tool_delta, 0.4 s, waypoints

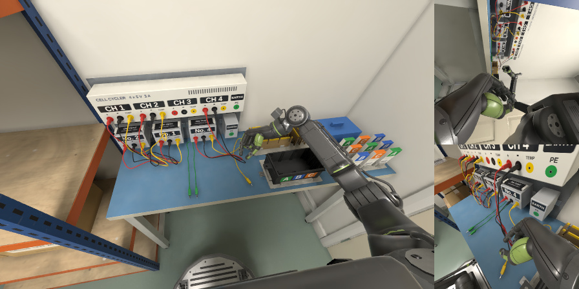R 105 493 384, -42 72 -56, -63 21 75, 6, tips 14 32 124, 16 62 126, 7 44 74, -10 40 66, -22 39 60. L -218 564 -60, 75 -66 5, -7 -15 -99, 10, tips 15 -34 125, 21 -59 126, 4 -59 126, -13 -60 122, -28 -62 109. Base. Head -9 49. Camera 611, 0 75 66, 100 0 0

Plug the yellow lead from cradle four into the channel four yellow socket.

R469486541544485430501t500500500i500500500m500500500r500500500l500500500 L500500500500500500499t500500500m500500500r500500500l500500500
